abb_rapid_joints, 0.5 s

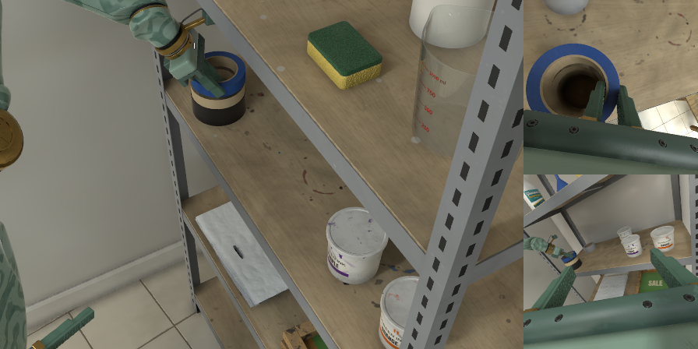R joints 53 43 -42 142 65 -46 -135, 398 -12 1203, 42 91 -7, 89 -42 -18, 110. L joints 50 128 -71 112 -81 33 -5, 304 637 1053, 53 17 -83, 31 -95 1, 19. Torso joints 342. Camera 700 -371 2036, -19 62 -76, 96 28 -1
T_ROB_R: MoveAbsJ [52.9,43.5,-42.2,141.7,64.8,-45.7,-134.6], vmax, fine, tool0;
T_ROB_R: g_MoveTo 110.0;
T_ROB_L: MoveAbsJ [50.0,128.1,-71.1,112.3,-81.0,33.0,-4.7], vmax, fine, tool0;
T_ROB_L: g_MoveTo 18.7;
Set_torso [341.7];

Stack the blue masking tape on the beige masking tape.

T_ROB_R: MoveAbsJ [52.9,43.5,-42.2,141.7,64.8,-45.6,-134.6], vmax, fine, tool0;
T_ROB_L: MoveAbsJ [50.6,127.2,-73.2,111.3,-80.7,31.6,-5.6], vmax, fine, tool0;
T_ROB_L: g_MoveTo 0.1;
